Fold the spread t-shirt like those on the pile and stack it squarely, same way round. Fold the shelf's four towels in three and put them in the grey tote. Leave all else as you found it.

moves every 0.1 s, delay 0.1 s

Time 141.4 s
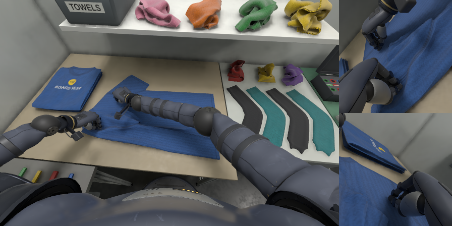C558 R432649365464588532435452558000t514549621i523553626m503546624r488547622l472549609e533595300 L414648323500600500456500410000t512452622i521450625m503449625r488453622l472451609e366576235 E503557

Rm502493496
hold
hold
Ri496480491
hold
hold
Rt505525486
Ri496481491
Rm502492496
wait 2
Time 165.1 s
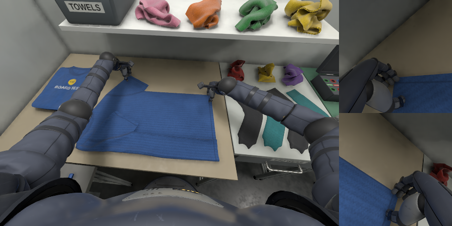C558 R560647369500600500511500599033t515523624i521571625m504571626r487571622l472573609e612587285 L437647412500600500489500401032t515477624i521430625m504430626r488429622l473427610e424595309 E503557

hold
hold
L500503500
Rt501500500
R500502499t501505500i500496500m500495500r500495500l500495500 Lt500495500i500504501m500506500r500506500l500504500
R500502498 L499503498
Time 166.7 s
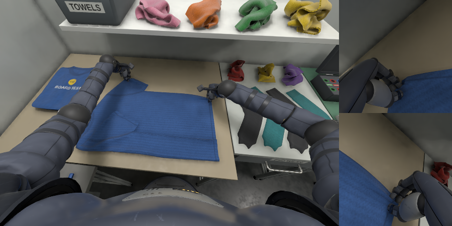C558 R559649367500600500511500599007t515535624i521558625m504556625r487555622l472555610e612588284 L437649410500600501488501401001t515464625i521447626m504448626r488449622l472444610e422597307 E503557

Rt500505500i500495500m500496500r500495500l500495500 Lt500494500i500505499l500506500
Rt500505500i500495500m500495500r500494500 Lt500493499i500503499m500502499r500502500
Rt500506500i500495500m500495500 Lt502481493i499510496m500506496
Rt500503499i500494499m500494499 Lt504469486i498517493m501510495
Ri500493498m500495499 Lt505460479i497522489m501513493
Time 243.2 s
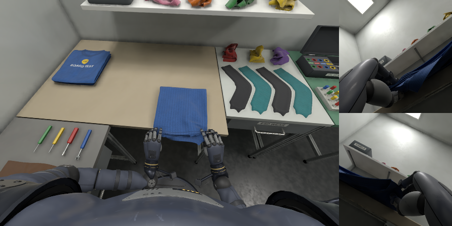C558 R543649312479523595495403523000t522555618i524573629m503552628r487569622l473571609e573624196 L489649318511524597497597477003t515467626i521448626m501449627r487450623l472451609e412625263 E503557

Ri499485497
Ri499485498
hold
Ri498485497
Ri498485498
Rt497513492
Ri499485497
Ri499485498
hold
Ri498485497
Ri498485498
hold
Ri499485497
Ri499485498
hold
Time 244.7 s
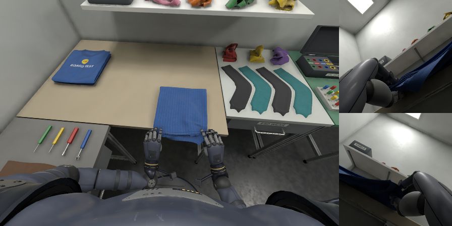C558 R543649312479523595495403523000t522555618i523573629m503551628r487569622l473571609e573624196 L489649318511524597497597477003t515467626i521448626m501449627r487450623l472451609e412625263 E503557

Ri499485497
Ri499485498
hold
Ri498485497
Ri498485498
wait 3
Rt493489505i498474495m501493497r500492500l500493500
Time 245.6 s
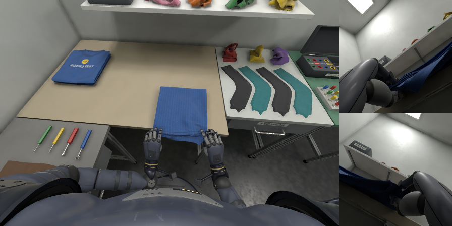C558 R543649312479523595495403523000t522555618i523573629m503551628r487569622l473571609e573624196 L489649318511524597497597477003t515467626i521448626m501449627r487450623l472451609e412625263 E503557

Rt495500500i497467491m502490494r500484500l500484500
Rt497513493i496462488m502487493r500479500l500479500
Rt498522487i496467487m502487492
hold
hold
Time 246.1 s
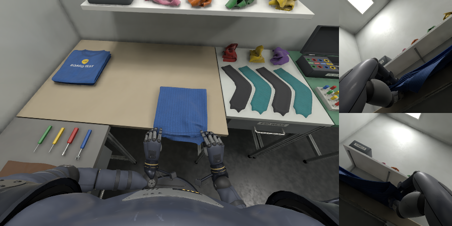C558 R543649312479523595495403523000t522547621i523564629m504549627r487550622l472551610e573624196 L489649318511524597497597477003t515467626i521448626m501449627r487450623l472451609e412625263 E503557

hold
R500500500499500500500t499522488
R500497500m503489493 L500498500499500500500
R501493500498500500500 L500494500498500500500
R500488501497500499500 L500489500497500500500
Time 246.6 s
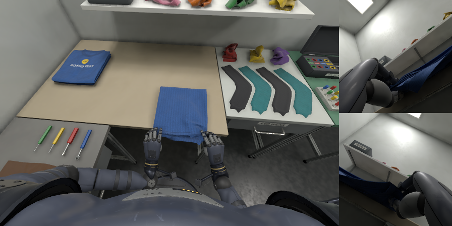C558 R543649312478524595495403523000t521548620i521564629m502548626r487547622l473549609e573623195 L490649318511524596497597476003t515467626i521448626m501449627r487450623l472451609e412625263 E503557

R500484501497500499500 L500484500496500500500
R500480500496500499500m502488493 L500479500495500500500
R500477500495500499500 L500477501495500500500
R500478500495500499500 L500479501496500500500
R500481500496500499500 L499482501497500500500
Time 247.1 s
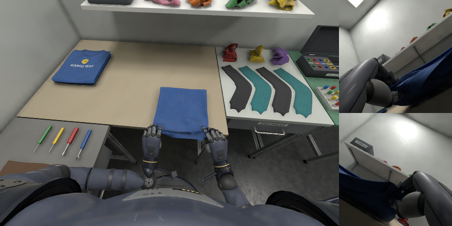C558 R543640312479531593493405531000t521548620i522563629m503548626r487547622l473549609e575620190 L490640318511532594496595468003t515467626i521448626m501450627r487452622l472451609e407622263 E503557

R500487500 L500486500497500500500
R500491501499500500500 L500490500
L500496500499500500500
L500499500
R500500499
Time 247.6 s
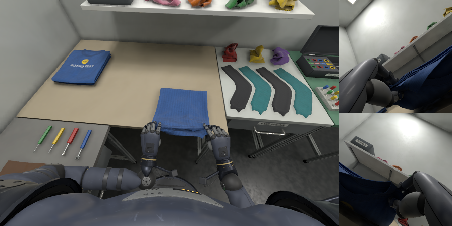C558 R543634313479536591492407535000t521548620i521563629m502548626r487547622l473549609e576618188 L489634318511536593496593464003t515467626i521448626m501450627r487452622l472451609e404620263 E503557

hold
hold
hold
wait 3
R500497504499500500500 L500496504499500500500
R501493508497500499500 L501492508498500501500
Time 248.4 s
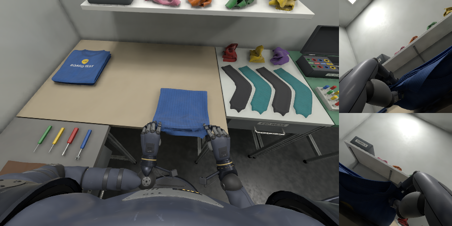C558 R543634312479536591492407535000t521548620i521563629m502548626r487547622l473549609e576618188 L489634318511536592496593464003t515467626i521448626m501450627r487452622l472451609e404620263 E503557

R502487514496501499500 L501488514496500501500
R502483518495500499500 L501484519495500500500e498494513
R502478522494500499500 L502479522494500500500
R502476524494500499500 L502476524494500501500
R502474524494500499500 L502474525493500501500
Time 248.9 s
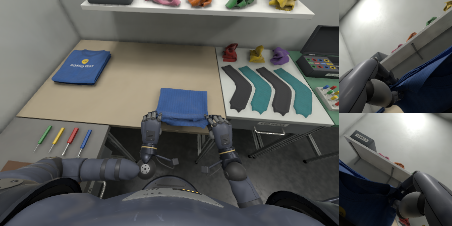C558 R544627320480543588490410542000t521547620i521563629m502548626r487547622l473549609e576621192 L490627326510543590495590457003t515467626i521448626m501450627r487452622l472451609e403618268 E503557

R502474524493500498500 L501474524493500501500
R501474523493500498500 L502474523494500500500e502492519
R501474523494500498500 L501474523494500500500e503491521
R502473523494500499500 L501473523494500501500e504491520
R502473522494501499500 L501473522494500501500e506490520
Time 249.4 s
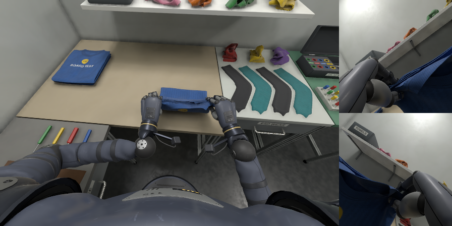C558 R545613333481554582488416553000t521547621i521563629m502548626r487547622l473549609e577628207 L491613339510554583494584446003t515467626i521448626m501450627r487452622l472451609e404614278 E503557

R501473521494500499500 L501472521494500501500e506489521
R500473520494500498500 L501472521494500500500e507489521
R500471521495500498500 L501471522494499500500e508487523
R500469522495500499500 L500469522494499501500e509485524
R499467523494499499500 L499467523494499501500e509483525
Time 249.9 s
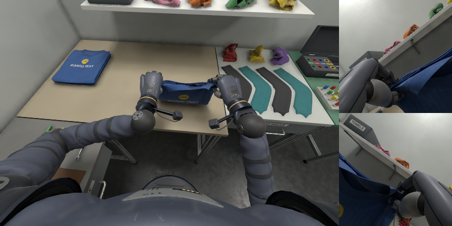C558 R545599345483563575486423562000t521547621i521563628m502548626r487547622l473549609e577632231 L492599351509564577493577437003t515467626i521448626m501450627r487452622l472451609e408608289 E503557

R498466523494498499500 L498466523494499500500e509481525
R497466523494498498500 L497466523495498500500e509480524
R496466521495498498500 L496466521495498500500
R495468518495498499500 L495468519495498500500
R494471515495498499500 L494471515495498500500
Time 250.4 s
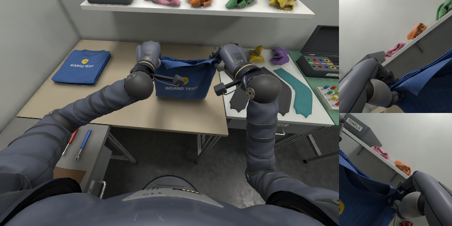C558 R544579358482572567482431570000t521547621i521563628m502548626r487547622l473549609e580626263 L491579363506572569494569428003t515467626i521448626m501450627r487452622l472451609e413598302 E503557

R493475511496498499500 L492475511496498501500
R491479507497497499500 L491479508496499501500
R487483504497497499500 L487483505496499500500
R482486502497498499500 L482486503497500500500e488487501
R476487500497499499500e497483522 L475487504497501500500
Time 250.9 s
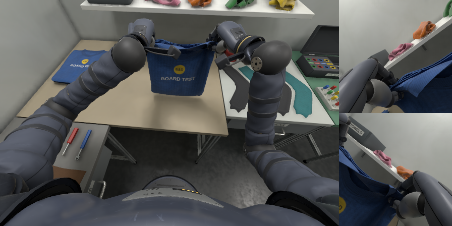C558 R539569362481577561477436574000t521547621i521563628m502548626r487547622l473549609e579616282 L486569368504577563495563423003t515467626i521448626m501450627r487452622l472451609e415590308 E503557

R470487500497499499500e499480523 L470488506497502500500
R466488500497499498500i498468487e498477523 L466489507497502500500
R462490499497498499500e499475523 L463490508497503500500
R460491499497499499500e499473523 L461491508497504500500
R459493499498499499500e497473522 L460493509498504500500
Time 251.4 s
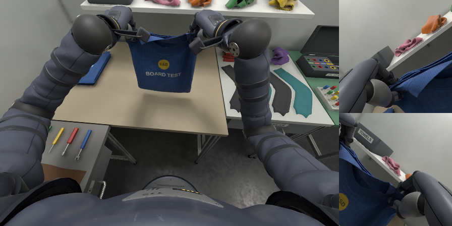C558 R521562363481581555474442577000t521547621i521563628m502547626r487547622l473549609e577604295 L468562372506581558491558419003t515467626i521448626m501450627r487452622l472451609e401584303 E503557

R460494499499499500500e496473520 L461494509499503500500
R462496499499499500500e496474518 L462497508499503500500
R464498499499498500500e496474516 L465498507499503500500
R466499498e496475514 L467499506500503500500
R466500497500498501500e495475513 L468499505500503500500
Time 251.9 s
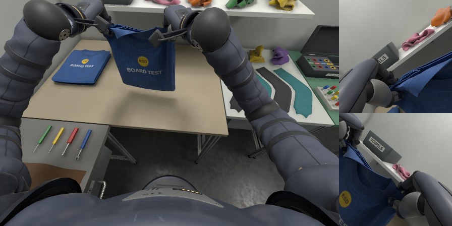C558 R502560363481583553472444578000t521547621i521563628m503547626r487547622l473549609e575590305 L450560376510583556486556419003t515467626i521448626m501450627r487452622l472451609e386579292 E503557

R466499496e488480511 L468500504500503500500
R466499496500498500500 L468500504500503500500
R465499495500498500500 L467500503500502500500
R465500493500498500500 L466499502500502500500
R465500493 L467500502500503500500
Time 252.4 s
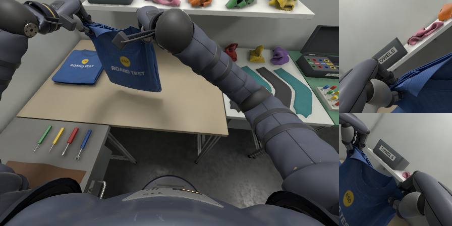C558 R481560361479583552470444577000t521547621i521563628m503547626r487547622l473549609e566581311 L431560379513583555482556420003t515467626i521448626m501450627r487452622l472451609e376575280 E503557

R465499492500498500500e475490504 L468499501500504500500
R465499492e483479507 L468500500500503500500
R465499491500498501500e486472508 L468499500500503500500
R465499491500498501500e483472506 L468500500500503500500
R465499490500498500500e483469505 L468499500500503500500
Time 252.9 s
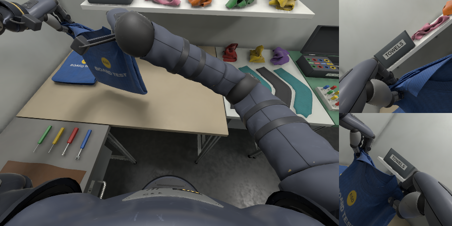C558 R463560357478583552468444576000t521547621i521563628m503547626r487547622l473549609e554573314 L415560380516583554477556421003t515467626i521448626m501450627r487452622l472451609e370569270 E503557

R464500490500498500500e480469503 L468500499500503500500
R467500490500498500500e481470501 L470500498500503501500
R472499491500498500500e484470500 L474500499500503501500e498497495
R480499494e487478499 L482499499500502500500
R487500496500499500500e492486499 L489500499
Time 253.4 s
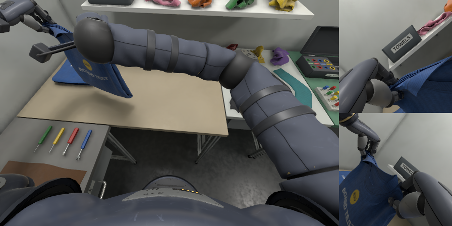C558 R444561352476582551465443575000t521547621i521563628m503547626r487547622l473549609e544556315 L398561380519582553472557422003t516467626i521448626m501450627r487452622l472451609e367565264 E503557

L495499500500501500500
R500499499
L501499500
hold
hold
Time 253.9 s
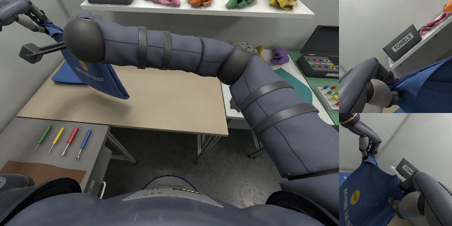C558 R441560352476583551464444574000t521547621i521563628m503547626r487547622l473549609e541553315 L396560380520582553471557423003t516467626i521448626m501450627r487452622l472451609e367565264 E503557

hold
hold
R501498499
hold
hold
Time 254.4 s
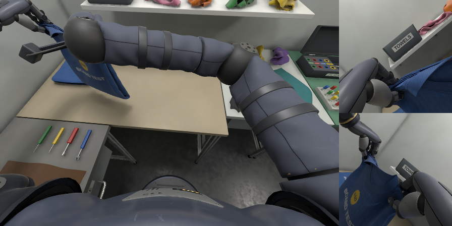C558 R441560352476583551464444574000t521547621i521563628m503547626r487547622l473549609e541553315 L396560380520582553471557423003t516467626i521448626m501450627r487452622l472451609e367565264 E503557

hold
hold
hold
hold
hold
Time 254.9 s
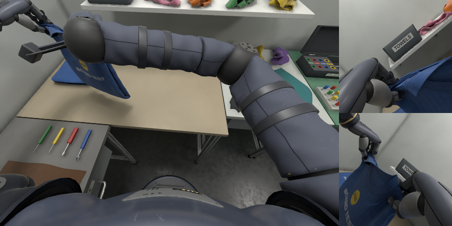C558 R441560352476583551464444574000t521547621i521563628m503547626r487547622l473549609e541552315 L396560380520582553471557423003t516467626i521448626m501450627r487452622l472451609e367565264 E503557

hold
hold
hold
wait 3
B501500501
B508500507
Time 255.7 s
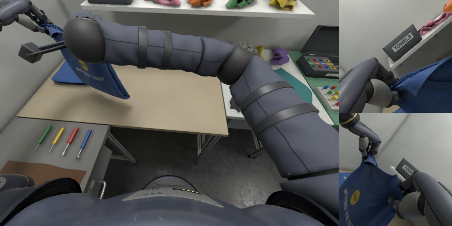C558 R441560352476583551464444574000t521547621i521563628m503547626r487547622l473549609e541552315 L396560380520582553471557423003t516467626i521448626m501450627r487452622l472451609e367565264 E503557

B519500516
B531501526
R499502504 L498503504 B542501535
B551502542
R499501502 B558503548
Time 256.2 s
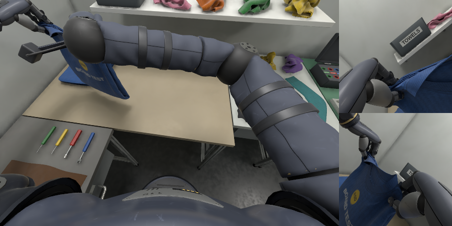C557 R441560352476582551464443574000t521547621i521563628m503547626r487547622l473549609e540553319 L396560380520582553471557423003t516467626i521448626m501450627r487452622l472451609e366565265 E503557

R499500500 L499500500 B563503553
L499500500500499500500 B565503553
L499500500 B565503553
B563503552
B559503548
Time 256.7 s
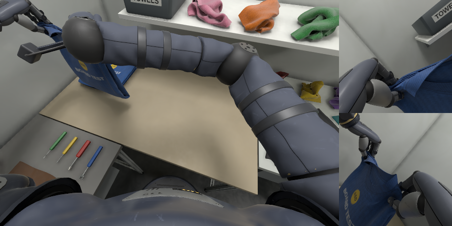C558 R441560351476583551464444575000t522547621i521563628m503547626r487547622l473549609e541552315 L395560379520582553472557423003t516467626i521448626m501450627r487452622l472451609e367565263 E503557

R500499498 B552502543
L500499498 B542502535
L501498498 B532501526
L502497497 B521501516
R503498497 L503498498 B509501507
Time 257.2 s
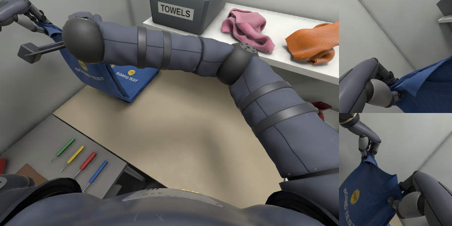C558 R441561351476583551464444575000t522547621i521563628m503546626r487547622l473549609e541552315 L395561379520583553472556422003t515467626i521448626m501450627r487452622l472451609e367565263 E503557

L503498498
hold
hold
hold
hold
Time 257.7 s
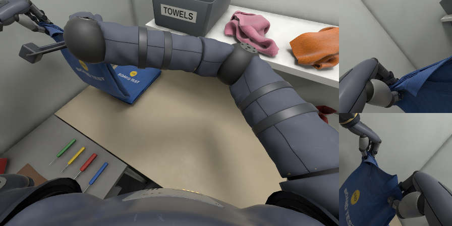C558 R441560352476582551464443574000t522547621i521563628m503546626r487547622l473549609e541553315 L396560380520582553472557423003t515467626i521448626m501450627r487452622l472451609e367565264 E503557

hold
hold
hold
hold
B500500500
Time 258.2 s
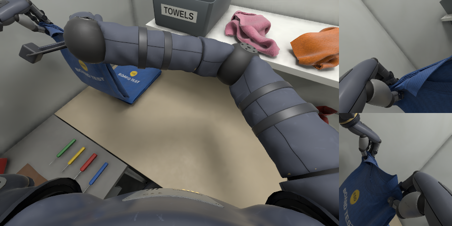C558 R441560352476583551464444574000t522547621i521563628m503546626r487547622l473549609e541553315 L396560380520582553472557423003t515467626i521448626m501450627r487452622l472451609e367565264 E503557

hold
hold
E513493
E537481
E560469
E567466
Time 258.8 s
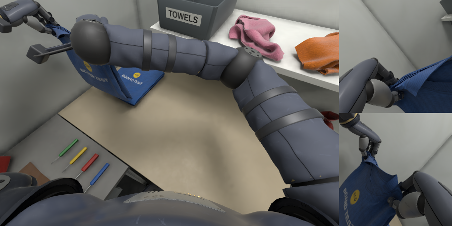C556 R447561354478583552468444576000t522547621i521563628m503546626r487547622l473549609e545553312 L403561385522582552468557424003t515467626i521448626m501450627r487452622l472451609e369566270 E506556

E551475
hold
hold
hold
hold
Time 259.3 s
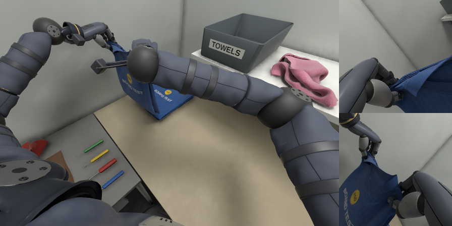C549 R478563362492583556487444582000t522547621i521563628m503546626r487547622l473549609e563555298 L443563402534582545451557434003t515467626i521448626m501450627r487452622l472451609e382568300 E520549

hold
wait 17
Re500501500 Le501504502
hold
R500498500e498504500 L500499500e503510504
Re498506500 L500498500e504514506
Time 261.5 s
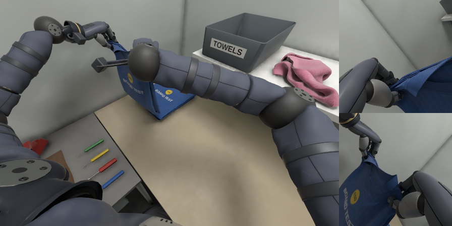C549 R479562362492583556488444582000t522547621i521563628m503546626r487547622l473549609e564554298 L443562402534582545450557434003t515467626i521448626m501450627r487452622l472451609e382568300 E520549

Re498508500 Le505517507
Re498507500 Le505515508
Re498507500 Le505516508
Re497508499 Le506518509
Re497509499 Le507518510
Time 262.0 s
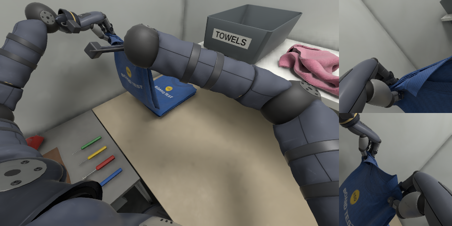C549 R479553362492583556488444582000t522547621i521563628m503546626r487547622l473549609e562550298 L443553403534582545450557434003t515467626i521448626m501450627r487452622l472451609e385567304 E520549

Re497509499 Le508518511
Re497509499 Le508517511
Re497509499 Le508516510
R501500499e497508499 Le507513509
Re497507498 Le506512508
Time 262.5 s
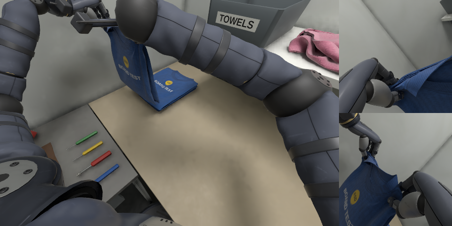C549 R479543362492583556488444582000t522547621i521563628m503546626r487547622l473549609e560544297 L443543403534582545450557434003t515467626i521448626m501450627r487452622l472451609e389567310 E520549

Re497507498 Le506511508
hold
Re499503499 L500500500e503506504
R500500499 Le503505503
hold
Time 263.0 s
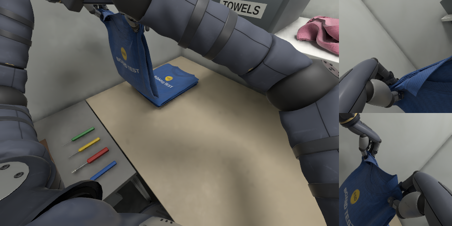C549 R479535362492583556488444582000t522547621i521563628m503546626r487547622l473549609e559539296 L443534402534582545450557434003t515467626i521448626m501450627r487452622l472451609e392563313 E520549

hold
hold
hold
hold
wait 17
R500503500 L500503500
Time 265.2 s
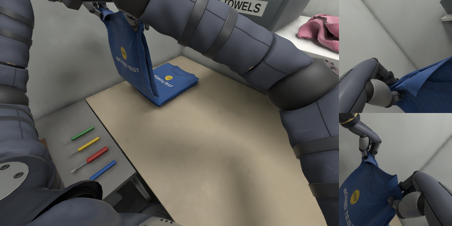C549 R479534362492583556488444582000t522547621i521563628m503546626r487547622l473549609e559538296 L443534403534582545450557434003t515467626i521448626m501450627r487452622l472451609e392563313 E520549

R499508501e501499500 L501507502
R499513502500501500500e503496499 L501512505
R499517504e505492498 L502515507
R500520506500501500500e505493498 L504518509500499500500
R502520507500502500500e505494498 L506518511
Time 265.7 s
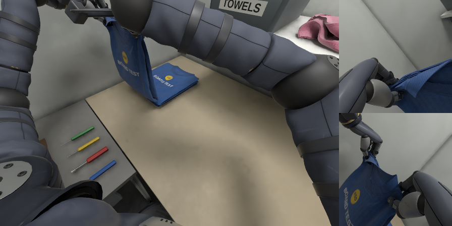C549 R478540364493583556489444582000t522547621i521563628m503546626r487547622l473549609e560537296 L444539405534582545450557434003t515467626i521448626m501450627r487452622l472451609e392565313 E520549

R504518506500502500500e504493498 L508518511
R507515507500502500500e504492498 L509516511
R511511509500503500500e505490497 L511513511500499500500
R514509512500504500500e505488496 L513511512
R516508514500505500500e505489496 L515509513500498500500
